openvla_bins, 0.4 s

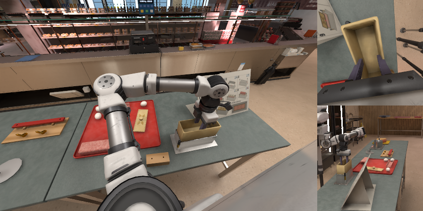R 201 98 524, 0 73 69, 19 67 -72, 41. Base. Camera 1438, 0 -73 -69

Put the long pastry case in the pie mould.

128 147 146 128 128 128 96 128 128 128
